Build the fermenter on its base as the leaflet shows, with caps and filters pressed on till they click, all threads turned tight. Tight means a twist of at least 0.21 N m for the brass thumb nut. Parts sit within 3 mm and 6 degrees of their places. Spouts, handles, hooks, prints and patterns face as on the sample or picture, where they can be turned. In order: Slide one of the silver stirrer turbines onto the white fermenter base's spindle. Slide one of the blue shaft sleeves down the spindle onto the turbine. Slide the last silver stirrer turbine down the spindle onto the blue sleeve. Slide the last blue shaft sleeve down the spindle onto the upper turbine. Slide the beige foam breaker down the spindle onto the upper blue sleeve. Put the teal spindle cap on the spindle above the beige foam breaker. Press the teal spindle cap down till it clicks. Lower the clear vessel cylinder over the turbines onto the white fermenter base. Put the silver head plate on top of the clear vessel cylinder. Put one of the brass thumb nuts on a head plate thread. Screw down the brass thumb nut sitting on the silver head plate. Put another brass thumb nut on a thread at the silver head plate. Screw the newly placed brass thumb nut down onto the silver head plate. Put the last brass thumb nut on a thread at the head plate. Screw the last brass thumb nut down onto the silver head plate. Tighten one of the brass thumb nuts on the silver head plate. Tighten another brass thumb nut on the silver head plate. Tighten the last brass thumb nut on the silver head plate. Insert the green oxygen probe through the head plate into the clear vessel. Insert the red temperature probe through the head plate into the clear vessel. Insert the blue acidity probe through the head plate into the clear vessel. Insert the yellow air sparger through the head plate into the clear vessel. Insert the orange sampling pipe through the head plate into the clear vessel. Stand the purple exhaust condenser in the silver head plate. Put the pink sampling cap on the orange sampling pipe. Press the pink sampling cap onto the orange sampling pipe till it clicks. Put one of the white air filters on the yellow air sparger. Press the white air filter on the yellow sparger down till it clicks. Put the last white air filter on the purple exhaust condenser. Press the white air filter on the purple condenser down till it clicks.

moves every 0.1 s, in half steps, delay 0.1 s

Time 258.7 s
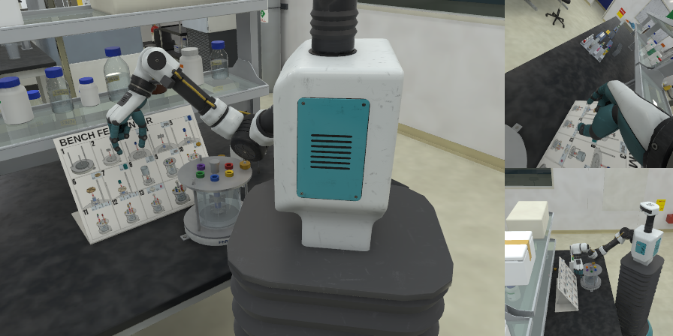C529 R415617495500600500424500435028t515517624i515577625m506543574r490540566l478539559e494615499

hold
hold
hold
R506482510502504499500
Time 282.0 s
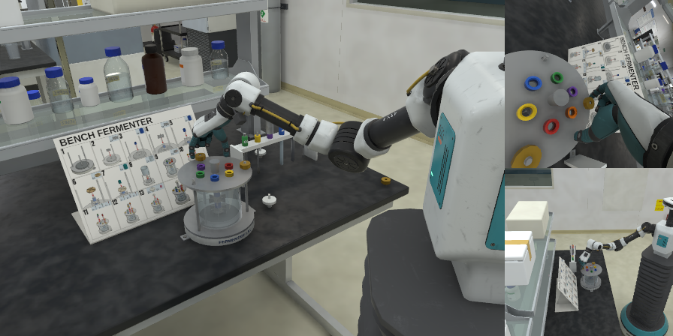C529 R465634518498597522401500490055t515500625i515596625m507544574r490540566l479539559e557611476

R521496520
R521496515502502499500i499490502
R521496508i499487502
R523498500i500486502
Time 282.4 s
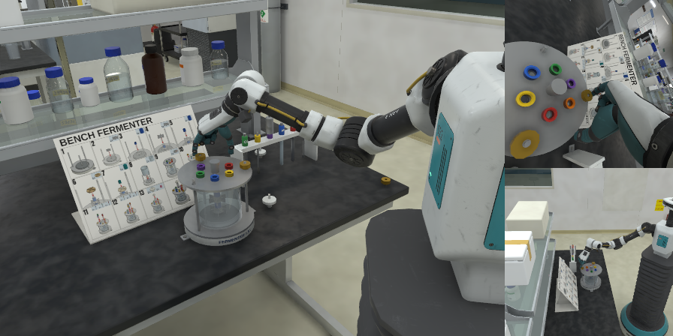C529 R468634521498597523400500491057t515500625i514601624m507544574r490540566l479539559e561609478

R522498494i502487502
R519498486
R515498482i502497501
R511498479i500504500
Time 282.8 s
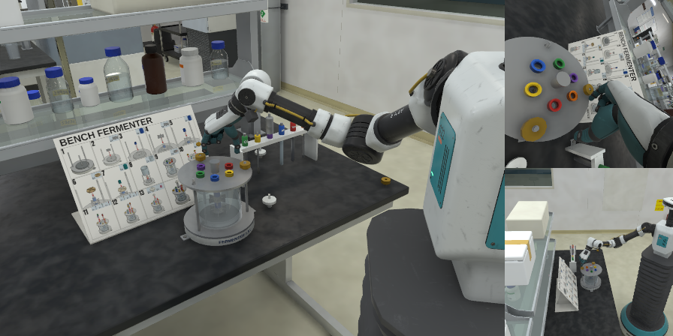C529 R472634521498597523400500491050t515500625i515587626m507544574r490540566l479539559e565609480

R508496479i500506499
R504496479i500506499
R501496478i500506499
R495496477i500506499
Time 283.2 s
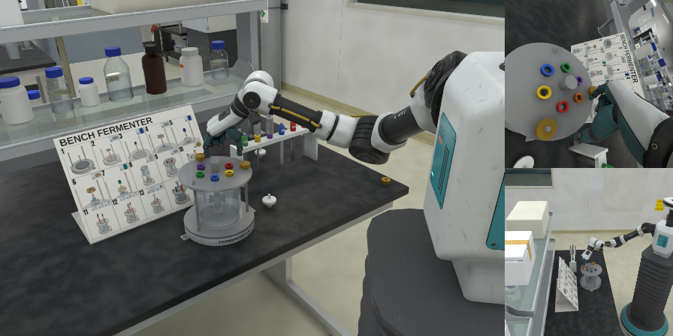C529 R474634517498597523400500491051t515500625i515590626m507544574r490540566l479539559e568610480

R490496480
R485496483i500506499
R480496486i500508499
R480498494i500509499
